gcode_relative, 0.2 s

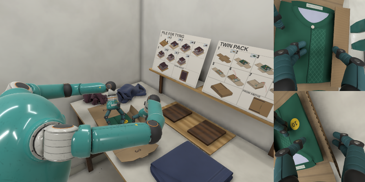R 592 -83 40, 1 45 -89, 78 -57 -27, 72, tips 0 -45 145, 12 44 147, -12 43 146. L 475 22 49, -25 -43 -87, -96 24 15, 70, tips 0 44 144, 12 -43 146, -12 -43 145. Base. Camera -79 -715 757, 63 62 -47, 70 -72 -1

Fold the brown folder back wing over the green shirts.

T1 G91 G1 X-8.9 Y5.5 Z0.7 A0.0 B0.0 C0.5 S71.6
T2 G91 G1 X0.0 Y0.0 Z0.0 A0.0 B0.0 C0.0 S71.3
